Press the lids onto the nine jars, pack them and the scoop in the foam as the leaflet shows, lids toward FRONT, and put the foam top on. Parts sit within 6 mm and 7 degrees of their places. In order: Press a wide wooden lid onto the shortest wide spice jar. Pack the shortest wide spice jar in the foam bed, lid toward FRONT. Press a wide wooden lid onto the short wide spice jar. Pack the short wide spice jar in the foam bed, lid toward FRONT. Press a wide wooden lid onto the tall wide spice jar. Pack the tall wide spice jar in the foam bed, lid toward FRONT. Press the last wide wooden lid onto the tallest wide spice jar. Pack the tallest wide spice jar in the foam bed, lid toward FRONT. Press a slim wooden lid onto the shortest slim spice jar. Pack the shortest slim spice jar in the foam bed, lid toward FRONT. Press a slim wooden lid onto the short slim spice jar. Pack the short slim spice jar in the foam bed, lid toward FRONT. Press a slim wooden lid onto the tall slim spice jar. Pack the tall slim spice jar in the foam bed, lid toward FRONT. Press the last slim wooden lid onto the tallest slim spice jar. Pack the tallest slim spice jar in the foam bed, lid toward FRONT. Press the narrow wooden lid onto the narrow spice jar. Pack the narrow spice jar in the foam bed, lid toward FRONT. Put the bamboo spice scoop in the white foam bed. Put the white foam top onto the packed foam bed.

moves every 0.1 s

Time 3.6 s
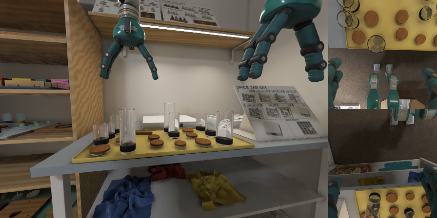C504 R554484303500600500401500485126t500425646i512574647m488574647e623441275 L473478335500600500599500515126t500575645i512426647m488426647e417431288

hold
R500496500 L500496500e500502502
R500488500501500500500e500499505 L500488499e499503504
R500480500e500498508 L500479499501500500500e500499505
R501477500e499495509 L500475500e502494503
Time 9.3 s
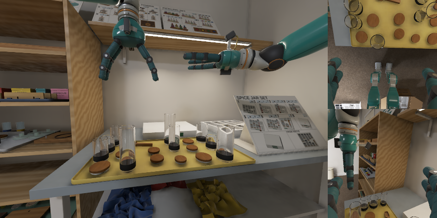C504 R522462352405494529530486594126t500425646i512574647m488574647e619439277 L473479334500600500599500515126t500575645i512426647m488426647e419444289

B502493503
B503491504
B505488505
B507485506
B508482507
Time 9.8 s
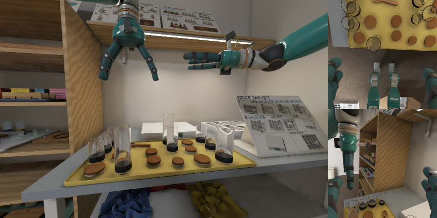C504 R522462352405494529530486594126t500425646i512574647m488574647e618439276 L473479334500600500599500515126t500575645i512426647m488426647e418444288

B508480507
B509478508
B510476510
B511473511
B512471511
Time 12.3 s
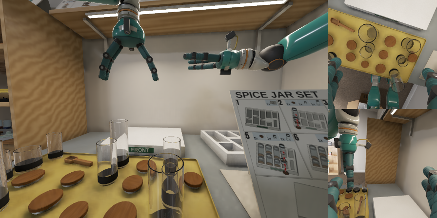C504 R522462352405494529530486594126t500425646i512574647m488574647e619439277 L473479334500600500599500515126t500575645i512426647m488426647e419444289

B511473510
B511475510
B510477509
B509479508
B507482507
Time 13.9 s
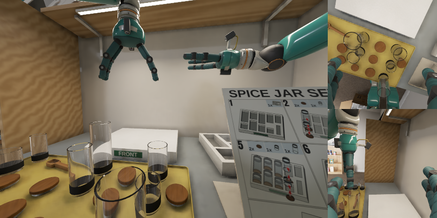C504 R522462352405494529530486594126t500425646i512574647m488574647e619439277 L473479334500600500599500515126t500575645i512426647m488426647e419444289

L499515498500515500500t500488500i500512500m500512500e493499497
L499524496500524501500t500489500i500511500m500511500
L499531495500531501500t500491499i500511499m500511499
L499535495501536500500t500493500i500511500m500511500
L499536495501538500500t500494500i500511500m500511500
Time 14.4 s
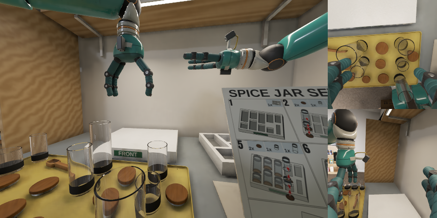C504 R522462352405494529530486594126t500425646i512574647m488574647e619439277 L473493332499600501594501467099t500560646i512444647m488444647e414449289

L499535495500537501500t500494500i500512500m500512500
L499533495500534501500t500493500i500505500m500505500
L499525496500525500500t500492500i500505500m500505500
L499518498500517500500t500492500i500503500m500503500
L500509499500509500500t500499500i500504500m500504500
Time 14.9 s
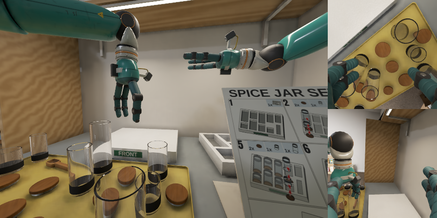C504 R522462352405494529530486594126t500425646i512574647m488574647e619439277 L472509329499600501563502423078t500550646i512454647m488454647e411459289

Lt500486500i500515499m500515499
L500500500t500497500i500501500m500501500
Lt500500499i500499500m500499500
L500502500t500503499i500494500m500494500
L499512498500499500500t500501500
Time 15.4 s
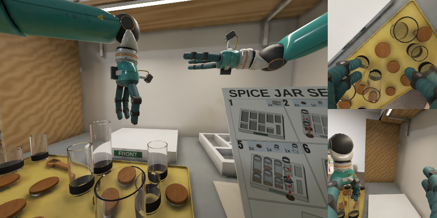C504 R522462352405494529530486594126t500425646i512574647m488574647e619439277 L473510329499600501562502421071t500546645i512458647m488458647e411459289

L498524496
L498539498
L499550500e497522500
L500555500
L500554500
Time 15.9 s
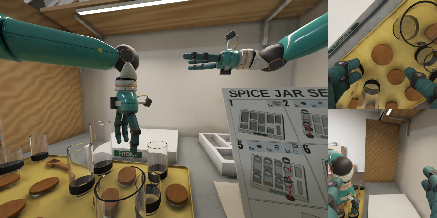C504 R522462352405494529530486594126t500425646i512574647m488574647e619439277 L472532328498600501562502422071t500545646i512456646m488456646e409470289

L500546500
L500534500
L500525500
L500518500
L500509500
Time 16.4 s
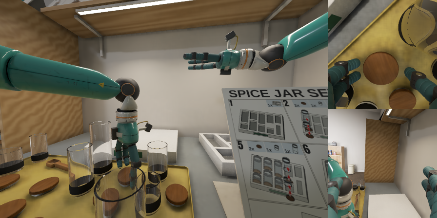C504 R522462352405494529530486594126t500425646i512574647m488574647e619439277 L472550328498600501562502422071t500545646i512456646m488456646e410480289

hold
L500500500
hold
Lt500496500i500504500m500504500
Lt500488500i500512500m500512500
Li500512500m500512500
Lt500488500i500512500m500512500
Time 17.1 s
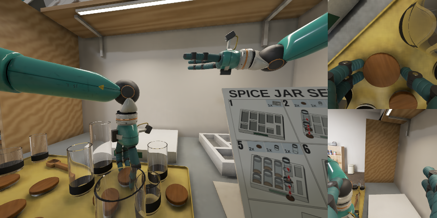C504 R522462352405494529530486594126t500425646i512574647m488574647e619439277 L472551328499600501562502422055t500537646i512464647m488464647e410480289

Lt500493498i500505499m500505499
Lt500477493i500516496m500516496
Lt500463485i500527492m500527492
Lt500460484i500530491m500531491
R500501499500499500500 L500498500t500460483i500533490m500533490
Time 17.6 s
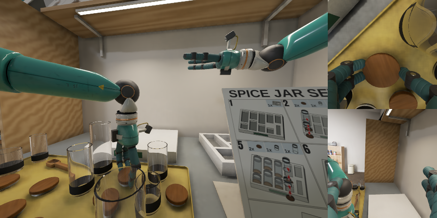C504 R522462352405493529530486594126t500425646i512574647m488574647e619439277 L472551328499600501562502422051t500534645i512466646m488466646e410480289

R498509495499496500500 L500487500
R495519491497492499500e497508509 L500474500
R491531485495486498500e495515515 L500459500
R489541481494482498500e490519522 L500447500
R488546479493480498500 L500441500
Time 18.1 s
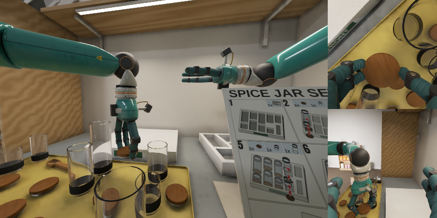C504 R518478344400497506506493600126t500425646i512574647m488574647e616445284 L472530328499600502562502422051t500534645i512466646m488466646e409471289

R488543479494481498500 L499440500
R490535484495485498500 L498441500
R493523489496490499500 L493443500
R497511494498495499500 L474456500
R499504498 L455472501
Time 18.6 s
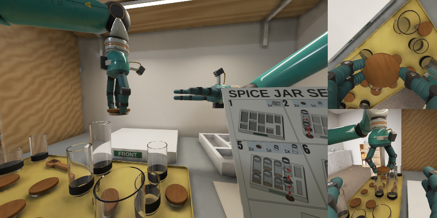C504 R514492337401500486486500599126t500425646i512574647m488574647e608451293 L467503328499600502562502422051t500534645i512466646m488466646e406456286

R499500500 L443487501
L440496501e463496474
L440502501
L441506502
L441511502
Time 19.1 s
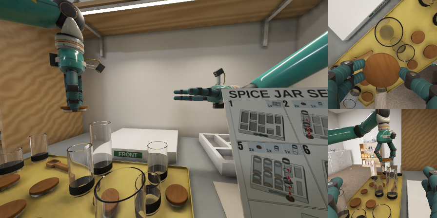C504 R514492337401500486486500599126t500425646i512574647m488574647e608451293 L431502329499600501562502422051t500534645i512466646m488466646e387455272

L442514502
L442515502501500501500
L442515501
L442515501
L442515502
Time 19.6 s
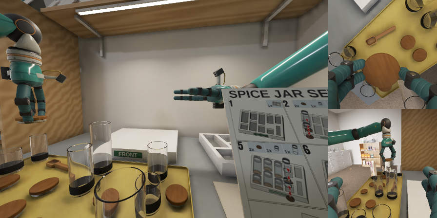C504 R514492337401500486486500599126t500425646i512574647m488574647e608451293 L399510329499600502562502422051t500534645i512466646m488466646e375459259

L442515502
L442516501e492502487
L444517501
L449518502
L466521501
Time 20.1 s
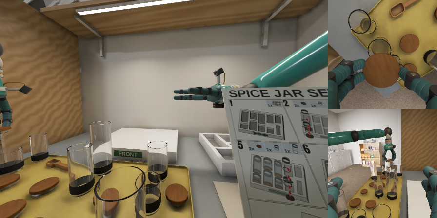C504 R514492337401500486486500599126t500425646i512574647m488574647e608451293 L369520329499600502562502422051t500534645i512466646m488466646e372462254

L484522500
L496514500
hold
hold
hold
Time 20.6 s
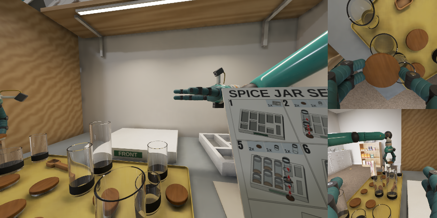C504 R514492337401500486486500599126t500425646i512574647m488574647e608451293 L367524329498600502562503422051t500534645i512466646m488466646e371464254

Rt500505500i500495500m500495500 L508507505
L515514510501500500500
L515520510
Rt500504501i500497501m500497501 L510520507
Rt500516504i500488503m500488503 L505517504
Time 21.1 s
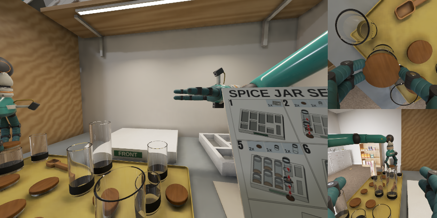C504 R514492337401500486486500599119t500431646i512568647m488568647e608451293 L373533333498600503562503422051t500534645i512466646m488466646e373468257

Rt500504501i500497501m500497501 L502513501
Rt500512502i500490502m500490502 L500512500
Rt500492497i500506498m500506498 L500512500
L500510500
hold
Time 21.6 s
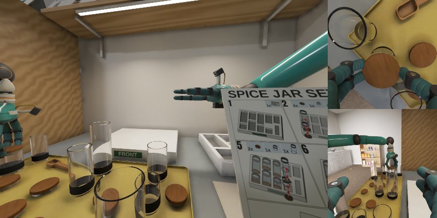C504 R514492337401500486486500599115t500433646i512566648m488566648e608451294 L373536334498600504562504422051t500534644i512466646m488465646e373470258

Rt500496499
hold
L499503500
L499497500
L500490500
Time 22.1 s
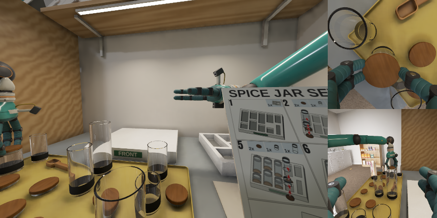C504 R514492337401500486486500599120t500431646i512568647m488568647e608451293 L373535334498600503562503422051t500534644i512466646m488465646e373469258

L500483500
L500487499
hold
L500500500
hold
L500500500
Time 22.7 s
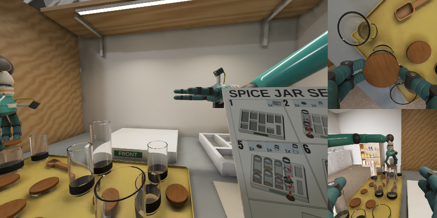C504 R514492337401500486486500599120t500431646i512568647m488568647e608451293 L373531333498600503562503422051t500533644i512466646m488465646e373468257

L500504500
L500509500
L500511500
L500511500
L500512500
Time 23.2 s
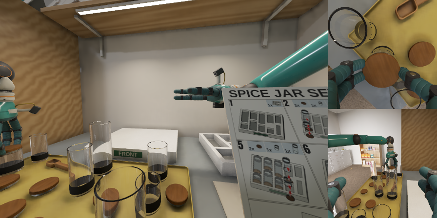C504 R514492337401500486486500599120t500431646i512568647m488568647e608451293 L373536333498600503562503422051t500534644i512466646m488465646e373469258

L500513500
L500513500
hold
hold
L500510500
L500504500
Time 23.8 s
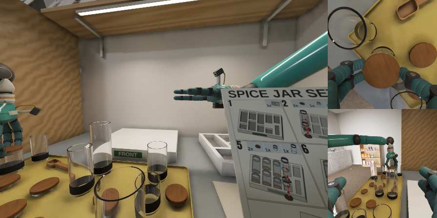C504 R514492337401500486486500599120t500431646i512568647m488568647e608451294 L373536334498600504562504422051t500533644i512465646m488465646e373470258

L500497500
L500489500
L500483500
L500486499
hold
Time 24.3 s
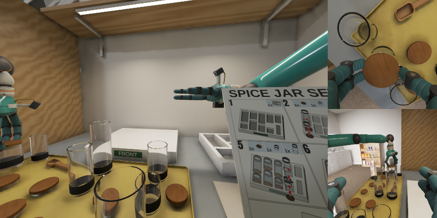C504 R514492337401500486486500599120t500431646i512568647m488568647e608451293 L373531334498600503562503422051t500533644i512465646m488465646e373468257

hold
hold
L500500500
hold
L500493500
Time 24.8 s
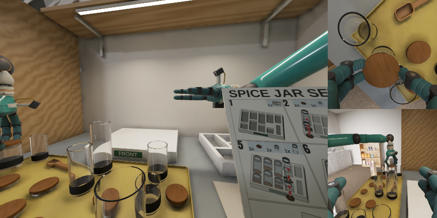C504 R514492337401500486486500599120t500431646i512568647m488568647e608451293 L373531333498600503562503422051t500533644i512465646m488465646e373468257

L500481500e500490498
L507467500e501484499
L520458500e503482502
L534457500
L546465500
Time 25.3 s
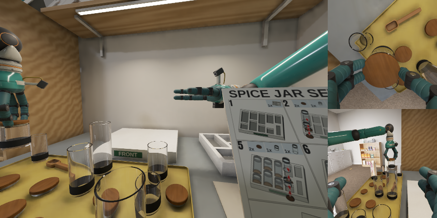C504 R514492337401500486486500599120t500431646i512568647m488568647e608451293 L384512334498600503562504422051t500533644i512465646m488465646e374460258

L552470500
L554471499
L554471499
L554471500
L554472500
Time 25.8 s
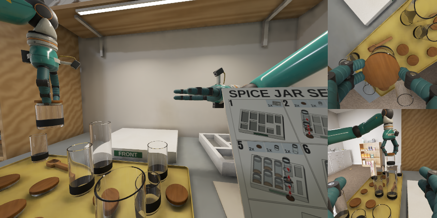C504 R514492337401500486486500599120t500431646i512568647m488568647e608451293 L410497334498600503562504422051t500533644i512465646m488465646e381455266

L554472500e522485521
L554474500
L556478500e529484520
Re499498500 L558485500e531482519
L559491500e533485518
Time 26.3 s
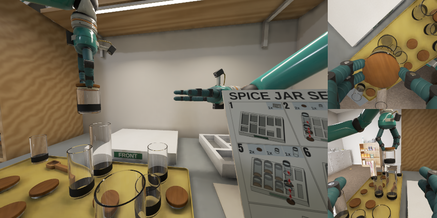C504 R514493337401500486486500599120t500431646i512568647m488568647e608451293 L445485334498600503562504422051t500533644i512465646m488465646e396447277

L560497500
L561496500
L562493500
L561496500
L560496500
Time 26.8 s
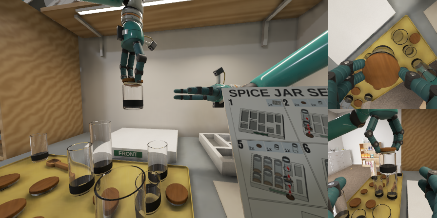C504 R514492337401500486486500599120t500431646i512568647m488568647e608450293 L479482334498600503562503422051t500533644i512465646m488465646e420442288

L558497500
L551497500
L538497500
L523498500
L509499500
